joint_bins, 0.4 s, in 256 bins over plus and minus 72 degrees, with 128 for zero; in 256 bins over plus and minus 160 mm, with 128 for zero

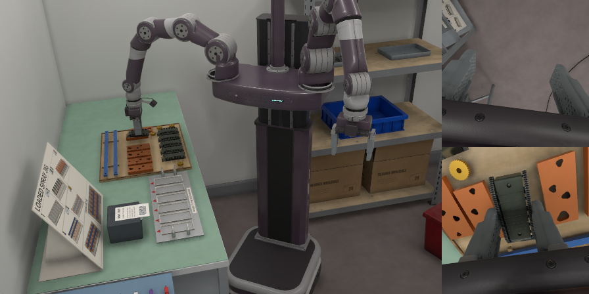R joints 86 60 24 76 -1 21 -24, 88 -615 75, 0 0 -100, 88 48 0, 41. L joints 32 23 17 106 0 34 -32, 374 382 293, 0 0 -100, 0 100 0, 94. Torso joints 854. Base. Camera 1686 585 1031, -79 -39 -48, -42 91 -5

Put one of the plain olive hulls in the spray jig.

117 104 137 153 128 119 137 87 128 128 128 128 128 128 128 255 128 128 128 128
